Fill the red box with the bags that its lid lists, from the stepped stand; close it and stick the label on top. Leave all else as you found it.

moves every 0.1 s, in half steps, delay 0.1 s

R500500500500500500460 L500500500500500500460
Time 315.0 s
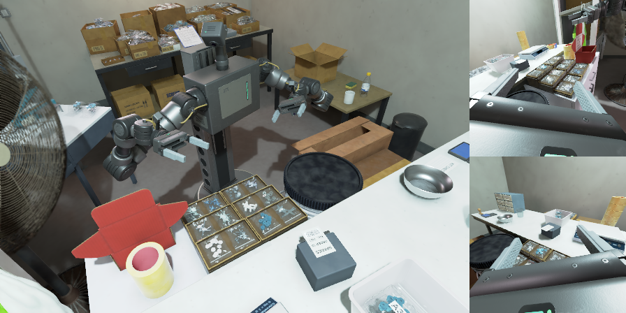C538 R459625411585507449452474416110e367670457 L542649493458507410419542541110e609682588

R504502511497492495460 L521510506509494504460
R509506526490480488460 L554528514524486511460
R529518542488470479460 L587546524537478517500
R554530549490468476460 L600554529543472520470
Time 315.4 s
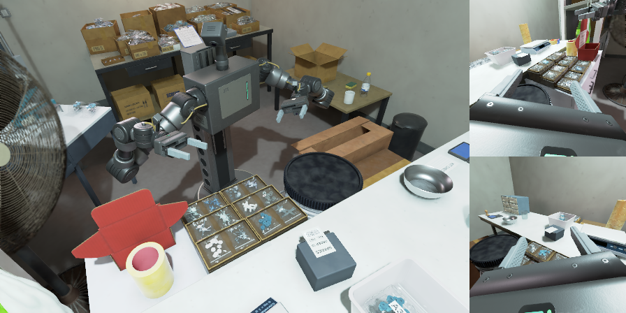C538 R460626414589501455457473414079e368674458 L547652494462514408415534540089e611680591

R582538552497468475460 L604558530543468520500
R600538551500472476460 L604560530541466520500
R609536551506474477460 L604562530539464519500
R612532551510478478472 L606562530539462519500
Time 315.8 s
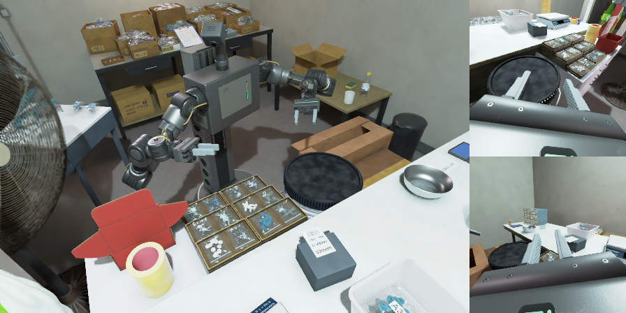C538 R476633423595486473470477407021e378691461 L567663500478534409405513528066e617669604

R612526553516480479500 L606564532537460519500
R612522555520484481500 L604564532535458519500
R611518557526484482500 L604566534533456518500
R611516559530486483500e625560505 L604566534532454516500e505472515
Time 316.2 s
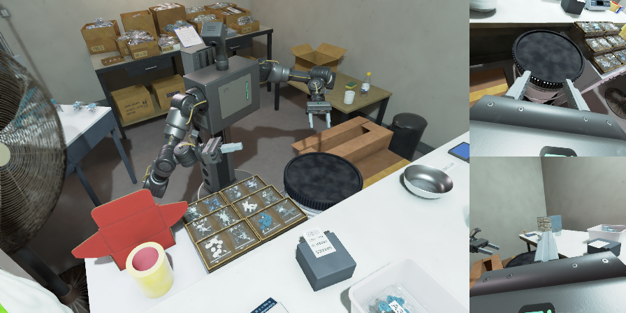C538 R497637434595475483480490403000e395704460 L586675506495553416400496503066e618663612

R609514557535488484500 L602566533530452516500e507464516
R609514557539490485500 L602568533528452513500e508456514
R610516553547492488500 L603568535526450513500e506460509
R611520549552494493500 L601570535524450511500e506464501
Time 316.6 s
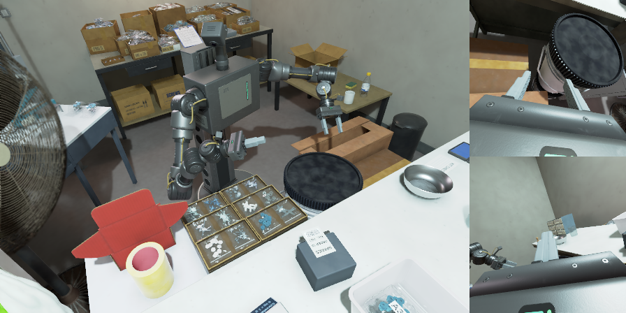C538 R517640444594469483488515402000e419714462 L606688512513569429405488471066e620657615

R613528537559498499500 L601570537523448508500e502476488
R615540526562502505500 L599572537521446506500e503478482
R610552510563506512500 L599572537519446506500e502486478
R602560497558508517500 L597572534518446503500e505486474
